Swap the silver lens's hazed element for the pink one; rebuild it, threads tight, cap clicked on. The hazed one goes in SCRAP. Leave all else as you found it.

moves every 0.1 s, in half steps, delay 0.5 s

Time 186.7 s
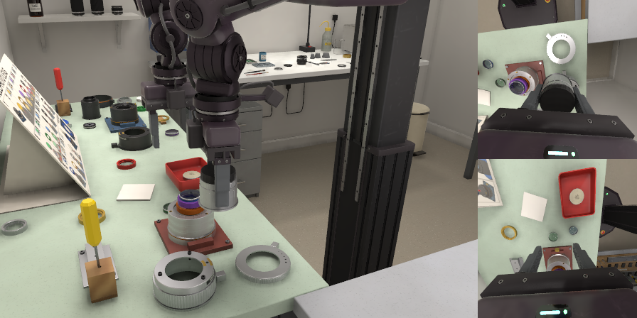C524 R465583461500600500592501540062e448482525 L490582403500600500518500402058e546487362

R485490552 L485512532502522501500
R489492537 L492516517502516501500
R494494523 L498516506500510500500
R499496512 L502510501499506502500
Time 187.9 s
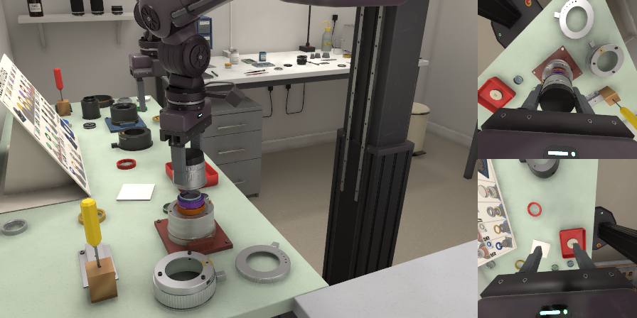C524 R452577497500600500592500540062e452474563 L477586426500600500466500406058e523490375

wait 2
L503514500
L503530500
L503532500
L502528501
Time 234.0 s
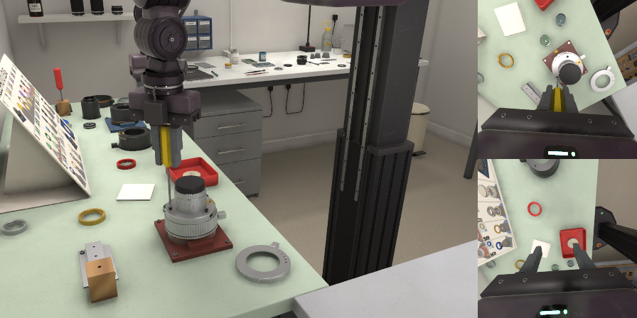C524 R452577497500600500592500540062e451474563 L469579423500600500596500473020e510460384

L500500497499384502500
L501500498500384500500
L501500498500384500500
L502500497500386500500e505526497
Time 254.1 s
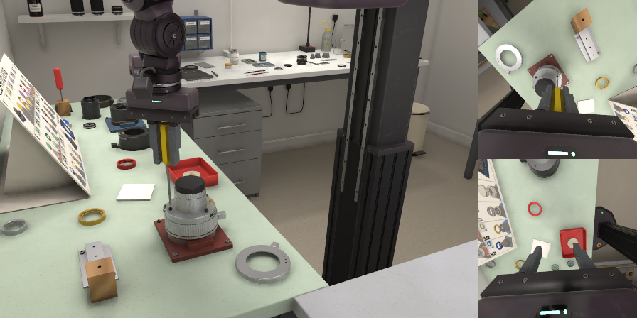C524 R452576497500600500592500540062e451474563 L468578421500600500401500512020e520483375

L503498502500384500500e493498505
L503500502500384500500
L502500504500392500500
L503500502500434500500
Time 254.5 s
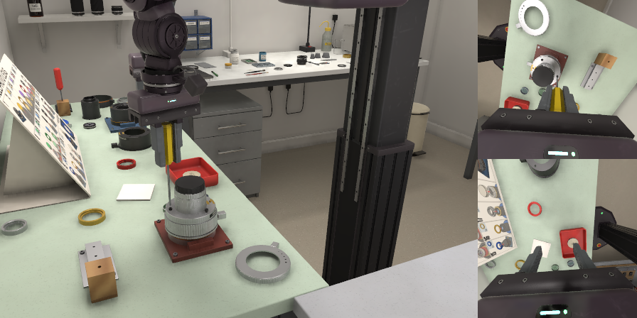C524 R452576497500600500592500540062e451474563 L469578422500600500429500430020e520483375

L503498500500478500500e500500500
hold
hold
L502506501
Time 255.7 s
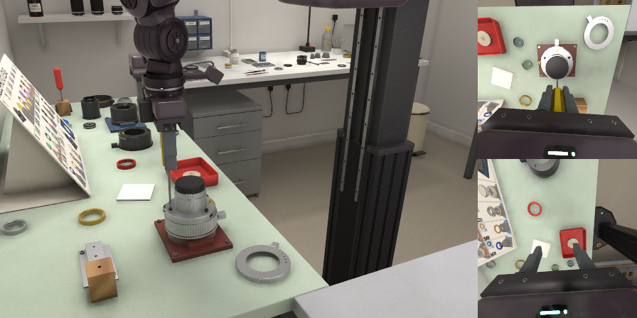C524 R452576497500600500592500540062e451474563 L469580422500600500523500403020e520485376

L500502500499618502500e483470512
L500502500500618503500
L500502500502616501500
L499502502500616500500
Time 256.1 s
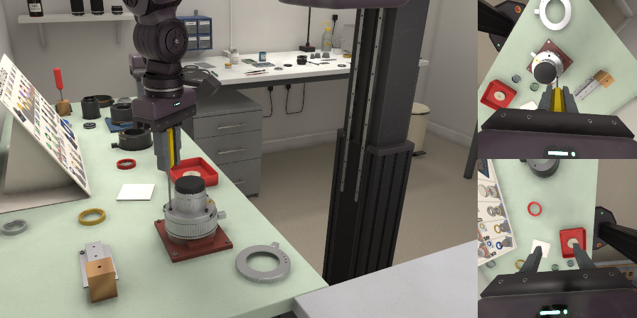C524 R452576497500600500592500540062e451474563 L469580422500600500440500420020e518480376

L500502503500618500500e480472522
L500502503500618500500
L502502504502616501500e481468524
L502502504502616501500e486480517
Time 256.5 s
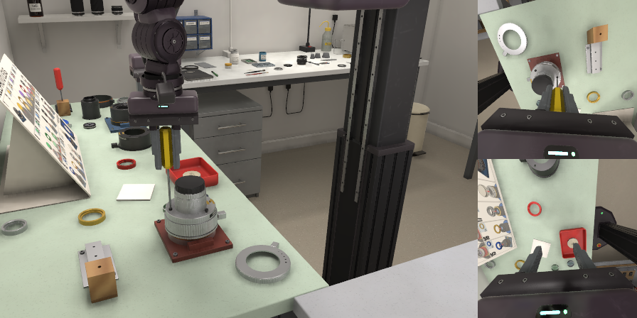C524 R452577497500600500592500540062e451475563 L469580421500600500400500498020e515473378

L502502504502618501500e493498509
L502502504502616501500e496506505
L505502504502616501500e500508497
L505502504502618501500e497504500
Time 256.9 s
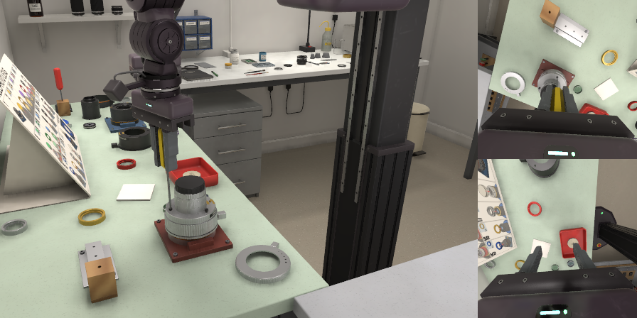C524 R452577497500600500592500540062e452475563 L468580422501600500436500577020e512467381

L505502504500618500500e495502506
L506502502500616500500e499506502
L506502502500616500500e499502502
L507502501501618498500e496498505
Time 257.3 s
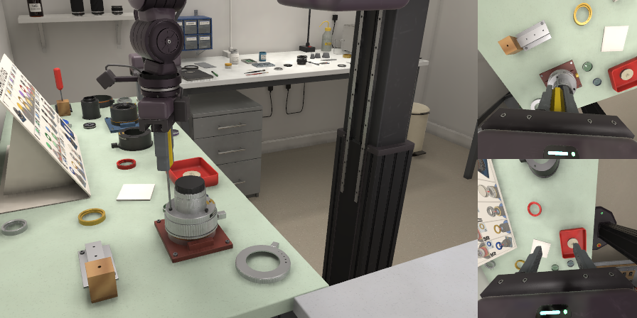C524 R452577497500600500592500540062e452475563 L468580422500600500520500598020e511463383

L506502499501610498500
L506502499501568498500
L504502501500524500500
hold
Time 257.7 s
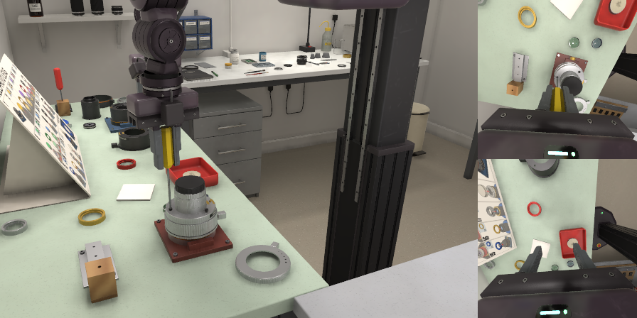C524 R452577497500600500592500540062e451474563 L468580423500600499589501546020e511464383

hold
L503500500500492500500
L503498500500484500500
L503488500500484500500
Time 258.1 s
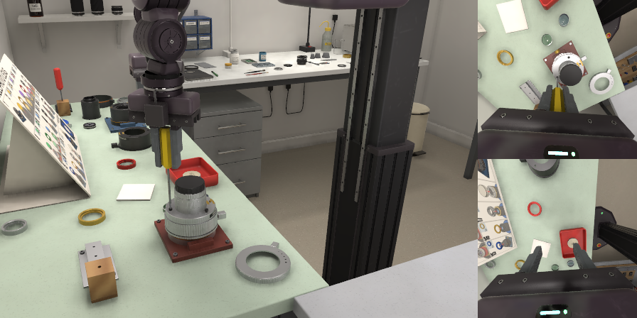C524 R452576497500600500592500540062e451474563 L469580423500600500597500475020e510461384

L503480500500480500500
L502484501500452500500
L500496500500422500500
L498502499500410500500
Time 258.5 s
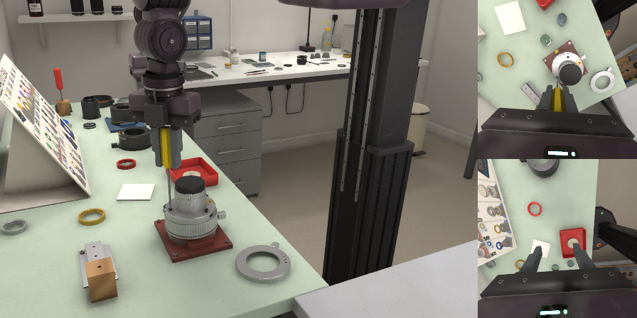C524 R452577497500600500592500540062e451474563 L469580423500600500597500475020e510461384

L498502499500408500500
L501502498500408500500
L501502498499414502500
L501500498499446502500
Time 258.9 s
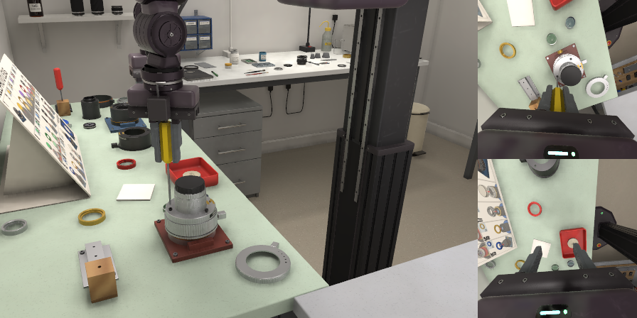C524 R452576497500600500592500540062e452474563 L469577423500600500600500498020e511461383

hold
hold
hold
L503508500
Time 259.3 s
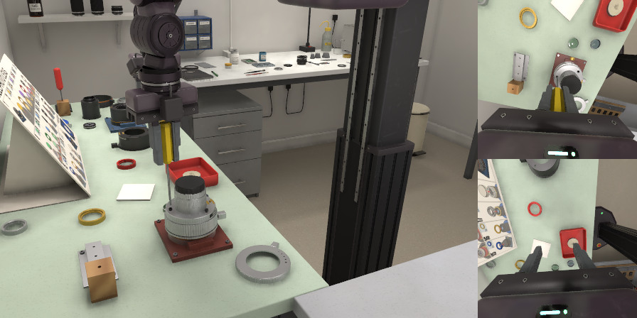C524 R452577497500600500592500540062e451474563 L468578423501600500578499563020e513468380

L504514501500506500500
L504510501500538500500
L506502502500574500500
L506502502500588500500
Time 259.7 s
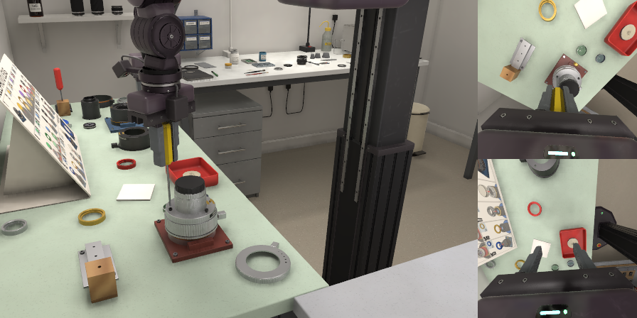C524 R452576497500600500592500540062e451474563 L468578423500600500560500580020e514470379

L506502502501594498500
L504502501501596498500
L507502501500596500500
L507502501500596500500e486470522
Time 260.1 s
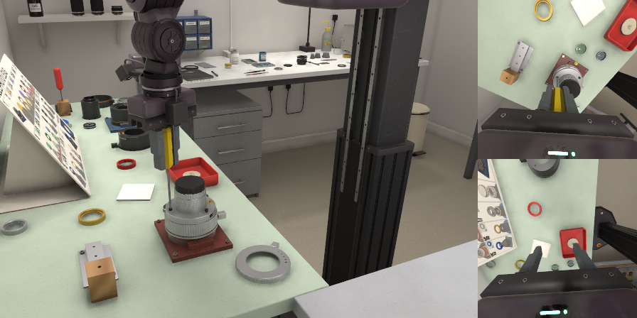C524 R452576497500600500592500540062e451474563 L468580423500600500570500571020e513470380

L506502499500590500500
L504502501500558500500
hold
hold
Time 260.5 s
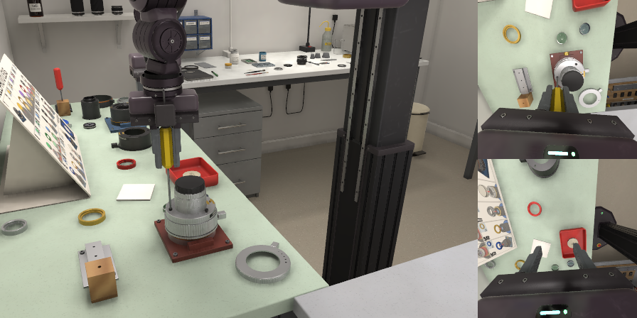C524 R452577497500600500592500540062e451474563 L468580423500600500599500512020e511465382

hold
L504500501500496500500
L504498501500488500500
L504494501500490500500
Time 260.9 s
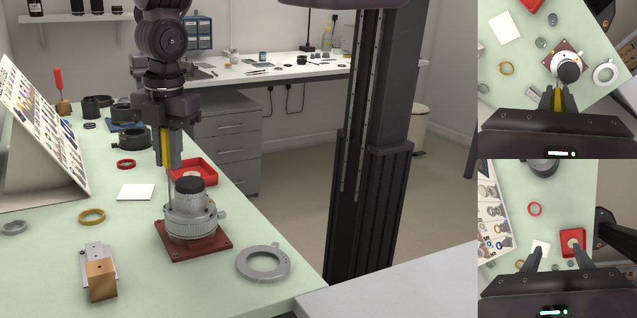C524 R452577497500600500592500540062e451474563 L469580423500600500590500456020e510460385

L504490501
L502484501
L502478501501492498500
L502474501500452500500
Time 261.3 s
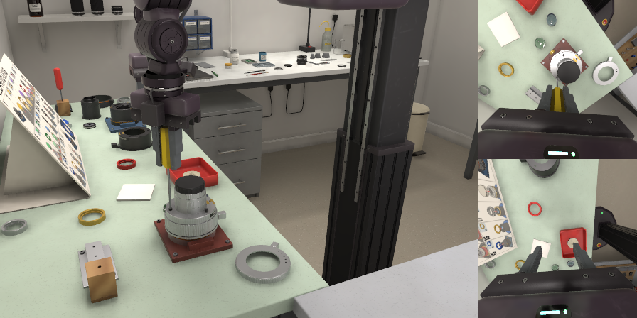C524 R452577497500600500592500540062e451474563 L469580423500600500590500457020e510460385

L501470498500410500500
L503486492500392500500
L501494488500388500500
L501494483500386500500
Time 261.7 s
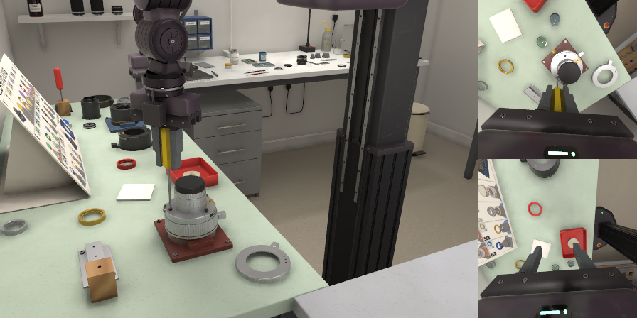C524 R451577497500600500592500540062e452474563 L469580423500600500592500462020e510460384

L503492480500388500500
L510490480500388500500e519520482
L515490481500388500500e520514480
L518494481500388500500
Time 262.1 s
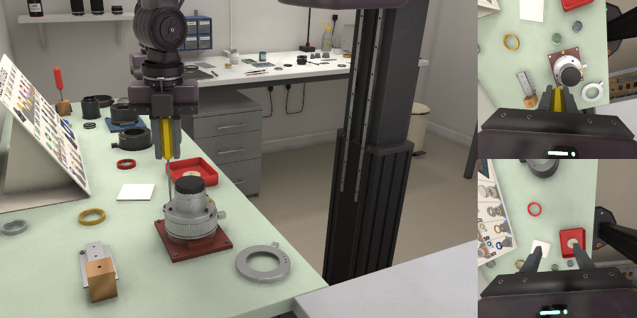C524 R452576497500600500592500540062e452474563 L469575423500600500598500518020e513462380

L524498483500388500500
L527500485500388500500
L527500488500386500500
L531500493500386500500e520516488
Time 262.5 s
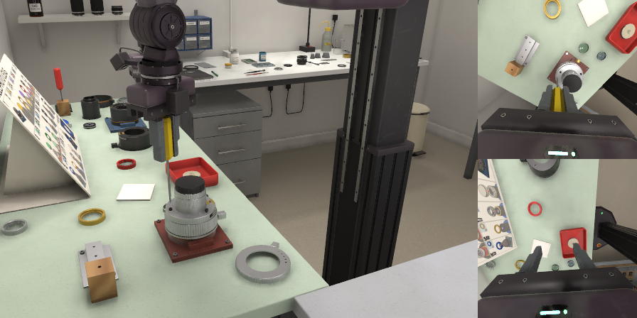C524 R452577497500600500592500540062e451474563 L469574419500600500550500587020e518468375

L532498498498388499500
L530496503500388500500
L528498509500386500500
L526500513500388500500e507514498
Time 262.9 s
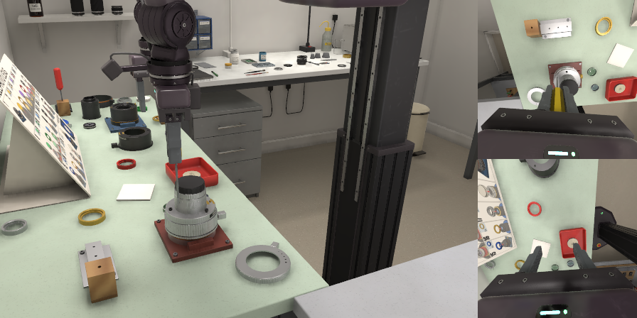C524 R452577497500600500592500540062e451474563 L474573415500600500466500594020e524473370

L523500516500388500500e500500500
L518500516500386500500e497498500
L515498517501386498500e493492502
L513498515501388498500e492496504
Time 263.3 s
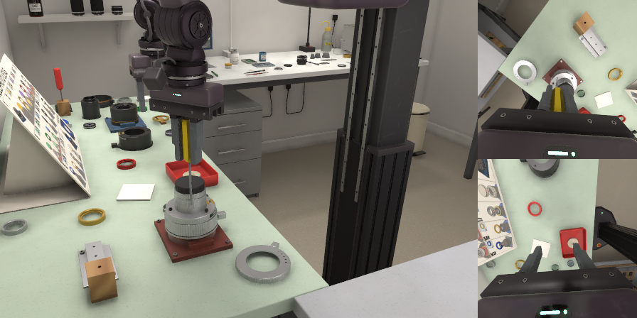C524 R452576497500600500592500540062e451474563 L480573414500600500406500535020e530477367

L509498515500388500500e492498504
L507500511500386500500e492496504
L505498507500394500500e493502505
L503498505500436500500
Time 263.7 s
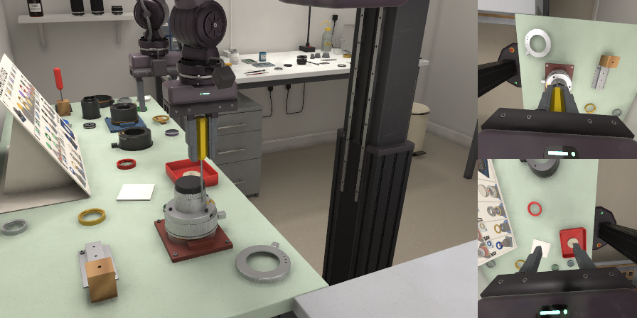C524 R452577497500600500592500540062e451474563 L484573417500600500413500451020e531478367

L503498502500478500500
hold
hold
L501508498500526500500
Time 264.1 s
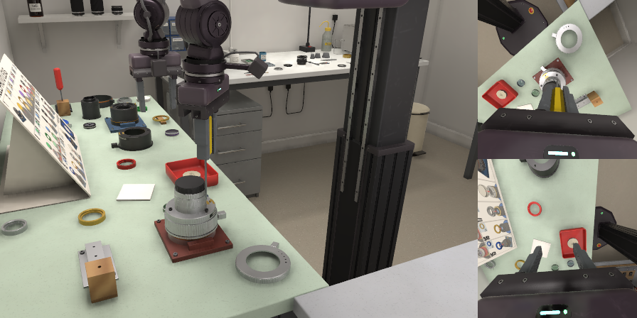C524 R452577497500600500592500540062e451474563 L486573420500600500481500402020e530477367

L501516498500550500500
L501518498499558502500
L501518498499554502500
L502510497500534500500
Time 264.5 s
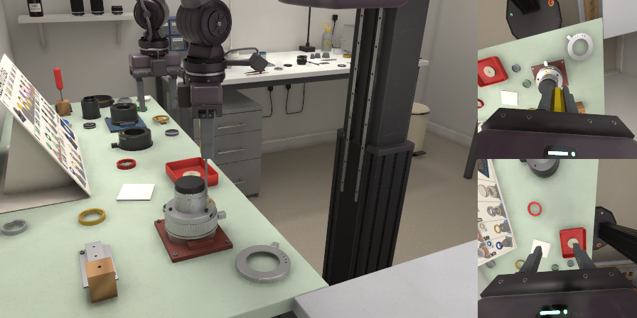C524 R452577497500600500592500540062e451474563 L486573421500600500510500401020e530478367

hold
hold
hold
L503506502
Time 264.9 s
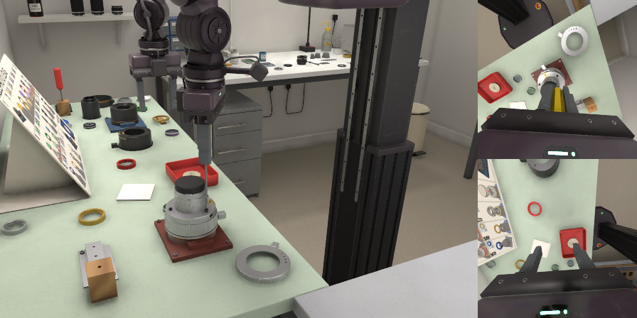C524 R452577497500600500592500540062e451474563 L486576420500600500480500402020e529478368

L503512502500508500500
L500508500500546500500e492494504
L501502498500588500500e487482507
L500502497500606500500
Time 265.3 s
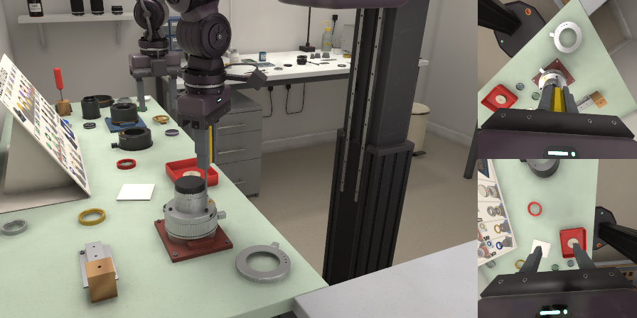C524 R452577497500600500592500540062e451474563 L486578420500600500466500406020e529479368

L498502499500608500500e485476506
L498502499500610500500
L500502500499610502500
L500502500500610503500
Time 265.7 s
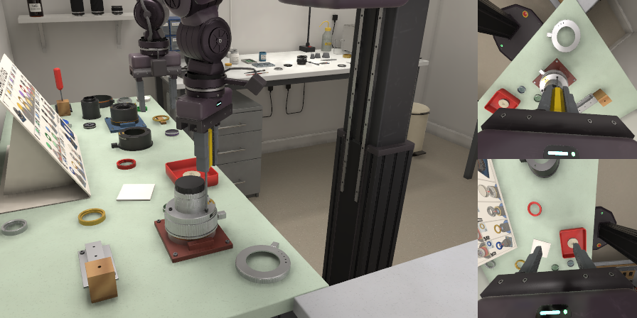C524 R452576497500600500592500540062e451474563 L486579420500600500451500413020e528478368

L499502502502610501500e483474512
L499502502500610500500
L500502503499610502500e488490509
L500502503499608502500e495504503
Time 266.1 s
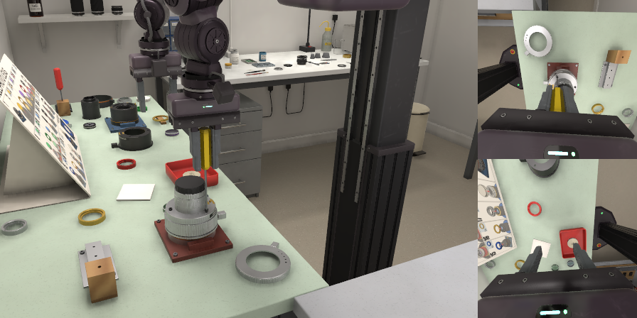C524 R452577497500600500592500540062e451475563 L485579420501600500403501477020e525473369

L500502503500608500500
L500502503502610501500e499504502
L502502504502610501500
L502502504502610501500e500504500
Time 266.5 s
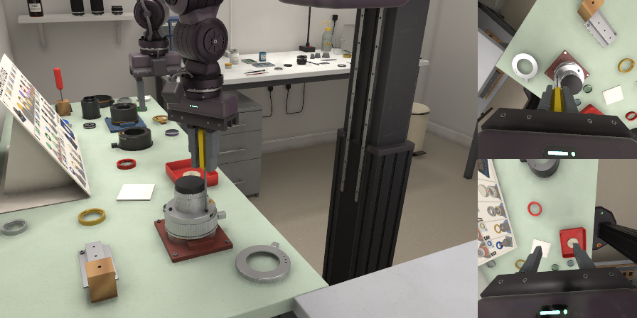C524 R452576497500600500592500540062e451474563 L485579420500600500418500557020e522468372

L503502502502610501500
L505502504502610501500e501508498
L505502504500610500500
L506502502500610500500e501508498
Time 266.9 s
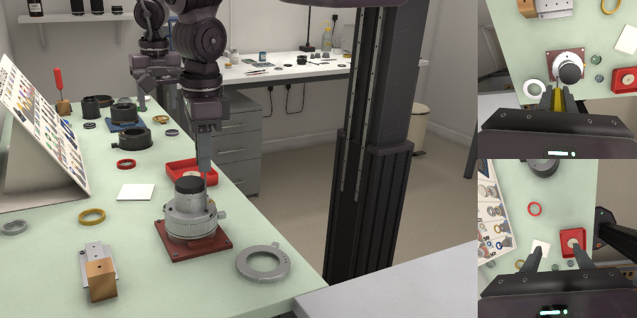C524 R452577497500600500592500540062e451474563 L484579420500600500488500599020e522467372

L506502502502608501500
L507502501502610501500e501504498
L504502501500602500500
L503502500500562500500e495504503
